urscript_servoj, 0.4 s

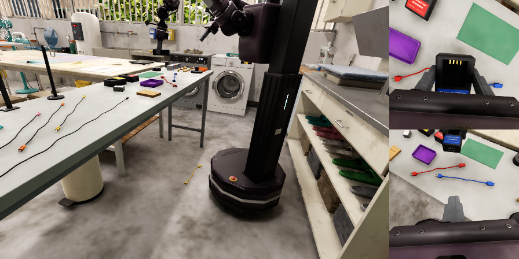R joints 111 7 -83 101 -57 8 -66, 385 221 1055, 11 62 -77, 98 -17 0, 0. L joints -15 132 2 100 -65 28 2, 447 487 970, 6 13 -99, 92 -40 0, 65. Torso joints 634. Camera -799 895 1051, 79 -44 -43, -46 -88 6
servoj([1.9301, 0.1296, -1.4569, 1.7683, -0.9865, 0.1405, -1.1454]) # right
rq_move(255) # right
servoj([-0.2605, 2.3028, 0.0416, 1.7484, -1.1388, 0.4939, 0.0270]) # left
rq_move(105) # left
set_torso([0.634])

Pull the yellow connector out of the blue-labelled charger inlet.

servoj([1.9635, 0.2548, -1.4453, 1.9126, -1.1119, 0.2330, -1.1217]) # right
rq_move(119) # right
servoj([-0.4221, 2.2789, -0.0276, 1.5098, -0.9973, 0.5272, -0.2590]) # left
rq_move(138) # left
